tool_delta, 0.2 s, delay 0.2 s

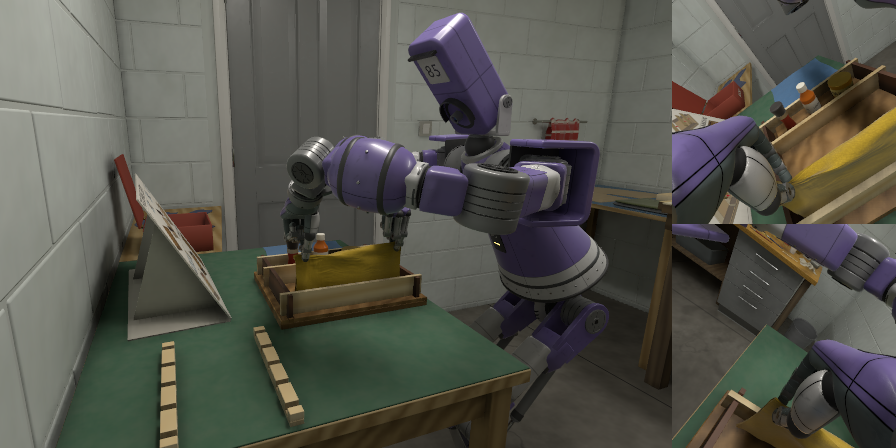R 131 258 880, 0 100 1, 35 1 -94, 0, tips 15 39 123, 17 53 124, 6 45 63, -10 43 56. L -62 259 810, 0 100 0, 36 0 -93, 0, tips 14 -39 123, 17 -54 124, 6 -45 62, -10 -43 56. Base. Camera 395, 0 23 97, 100 -1 0

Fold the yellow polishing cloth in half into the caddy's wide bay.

R500465535t503525489i504477488m500500500r500500500 L500465535500500500500t504477490i504521490m500500500r500501501 B500500500
